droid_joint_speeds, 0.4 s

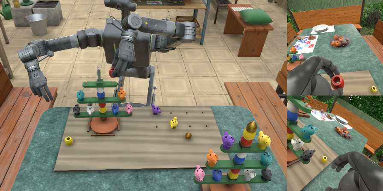R joints 95 62 -61 89 99 -67 -3, 595 -293 185, 6 24 -97, 85 50 17, 45, tips 15 17 124, 24 76 125, 6 77 125, -10 40 66, -22 39 60. L joints 141 25 -94 82 88 -77 95, 607 47 377, 22 -45 -87, -90 -43 0, 28, tips 15 -26 124, 24 -69 125, 6 -68 125, -10 -42 56, -22 -42 51. Torso joints 155. Base. Camera 1520 297 999, -77 -10 -63, -14 99 2

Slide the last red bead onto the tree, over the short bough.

[0.01, 0.00, 0.00, 0.00, 0.00, 0.00, 0.01, 0.54, 0.000, 0.000, 0.000, 0.000, 0.000, 0.000, 0.000, 0.000, 0.000, 0.000, 0.000, 0.000, 0.000, 0.000, 0.000, 0.16, -0.40, 0.07, -0.27, 0.13, -0.15, 0.11, 0.86, 0.000, 0.000, 0.000, 0.000, 0.000, 0.000, 0.000, 0.000, 0.000, 0.000, 0.000, 0.000, 0.000, 0.000, 0.000, -0.001, 0.000, 0.000, 0.000]
